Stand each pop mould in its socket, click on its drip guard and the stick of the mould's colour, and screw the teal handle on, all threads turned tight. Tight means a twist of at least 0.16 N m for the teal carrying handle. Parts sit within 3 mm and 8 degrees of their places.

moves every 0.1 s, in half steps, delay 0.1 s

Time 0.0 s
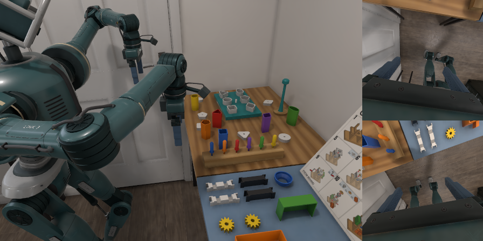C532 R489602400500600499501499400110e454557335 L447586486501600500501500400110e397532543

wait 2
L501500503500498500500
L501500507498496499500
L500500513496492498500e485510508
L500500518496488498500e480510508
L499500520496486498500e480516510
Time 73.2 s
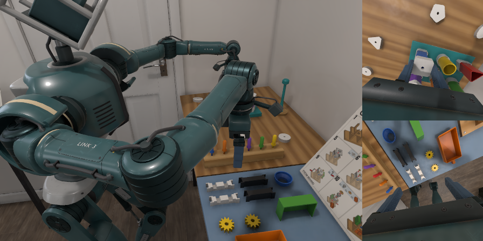C532 R528602374500600499488499401110e485557314 L553627521500600499485502599044e477568524

L500520500
L500508500
hold
hold
hold
L500492494502502501500
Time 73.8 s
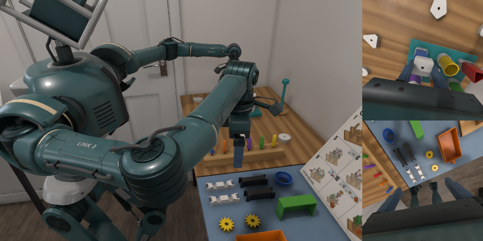C532 R528602374500600499488499401110e485557314 L553630521501600499485501599044e478569523

L501486490
L503494491500502500500
L501504496499502502500
L500508500
hold
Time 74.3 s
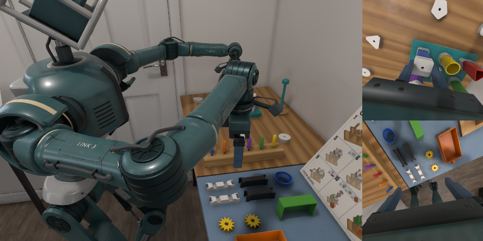C532 R528602374500600499488499401110e485557314 L554629519500600500487500599044e479569522

L501502498
hold
L500500500
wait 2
L500504500
L500508500500502500500
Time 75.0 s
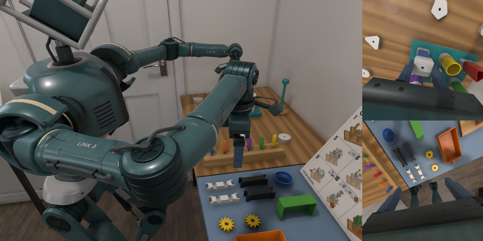C532 R528602374500600499488499401110e485557314 L554630519500600500487500599044e479569522

L500512500
L500516500
L500520500
L500522500
L500522500
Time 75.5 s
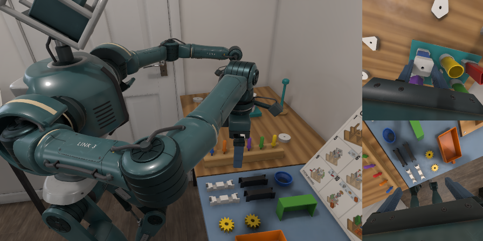C532 R528602374500600499488499401110e485557314 L554633519500600500488500599044e479570522

L501522498501500498500
L498524499
L498528499
L500528500
L500524500
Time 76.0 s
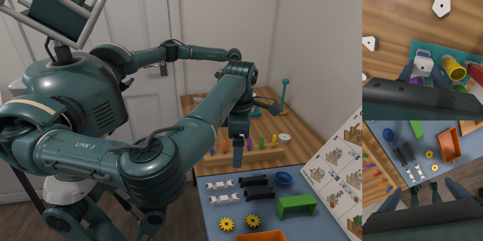C532 R528602374500600499488499401110e485557314 L554635519501600500488500599044e479571522

L500510500
L500494500
L500478500
L500464500
L500474500
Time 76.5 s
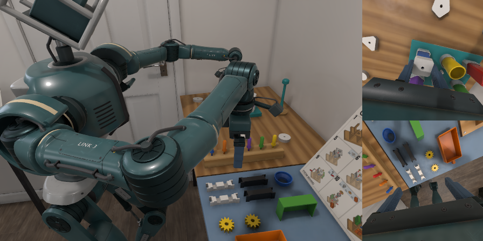C532 R528602374499600499488499401110e485557314 L554633519500600500488500599044e479571522

L500490500
hold
hold
hold
L500514500
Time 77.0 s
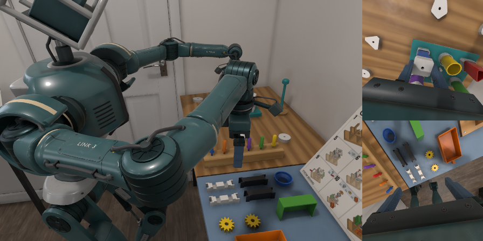C532 R528602374500600499488499401110e485557314 L554630519500600500488500599044e479569522

L500526500
L500526500
L500518500
L500510500
L500504500500500500515
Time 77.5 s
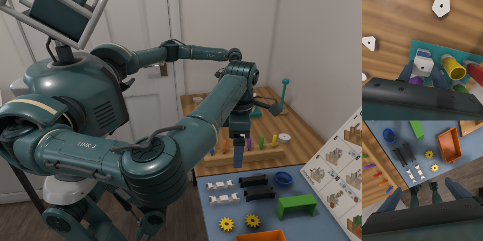C532 R528602374500600499488499401110e485557314 L554635519501600500488500599044e479571522

L500504500
hold
hold
hold
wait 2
L497472503
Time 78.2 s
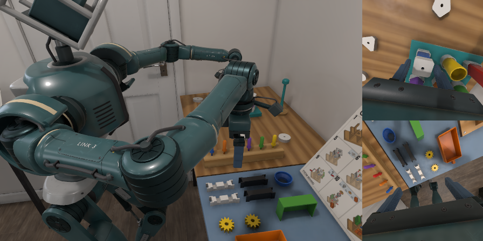C532 R528602374500600499488499401110e485557314 L554636519500600500488500599059e479571522

L491448510500502500500
L467460537500508500500
L443486565500514500500
L429502580499516502500
L427510581499518502500
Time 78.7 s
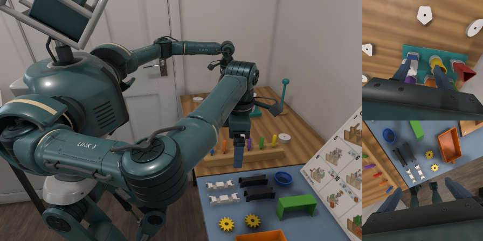C532 R528602374500600499488499401110e485557314 L544628529501600500495500600059e471569528

L427518579500518500500
L428524577500518500500
L431534576499518502500
L433542575499516502500
L434548573500516500500
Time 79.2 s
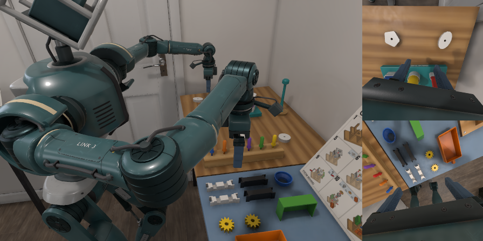C532 R528602374500600499488499401110e485557314 L524635551500600500513500599059e453568536

L437550570500516500500
L446554560500514500500
L460556546500512500500
L477546526
L493532508
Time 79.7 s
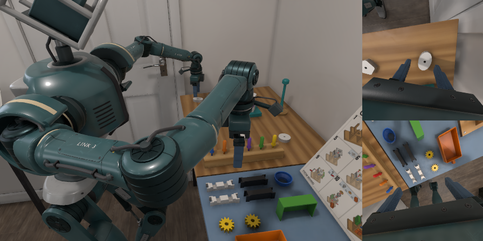C532 R528602374500600499488499401110e485557314 L509650566500600500526500597059e445567538

L501518498
L501508498500500500500
hold
hold
hold
L510488501500504500500
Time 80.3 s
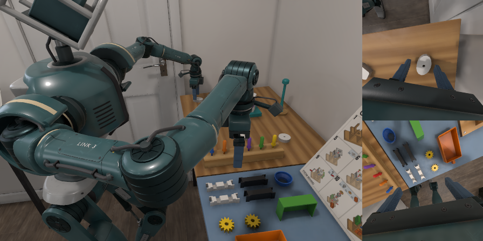C532 R528602374500600499488499401110e485557314 L509653567500600500526500597059e446568538

L520480504498508499500
L514494503
L504512501
L499514502
L500506500
